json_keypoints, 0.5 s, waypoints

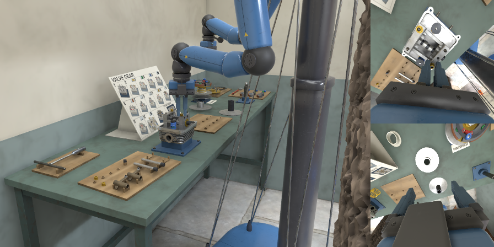R 562 -394 265, 0 0 -100, 0 -100 0, 94. L 300 191 155, 0 0 -100, -78 -63 0, 14. Base. Camera -435 1143 484, 58 -76 -30, -80 -60 0
{"right": {"points": [562.4, -393.6, 384.5, 562.3, -336.6, 264.5, 562.3, -450.6, 264.5]}, "left": {"points": [299.8, 190.8, 275.1, 287.0, 180.3, 155.0, 313.4, 201.5, 155.1]}, "base": [0.0, 0.0, 0.000]}

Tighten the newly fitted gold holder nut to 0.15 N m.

{"right": {"points": [562.3, -393.5, 384.6, 562.3, -336.5, 264.6, 562.3, -450.5, 264.6]}, "left": {"points": [299.8, 190.7, 275.0, 292.4, 184.7, 154.9, 308.0, 197.2, 155.0]}, "base": [0.0, -0.2, 0.000]}
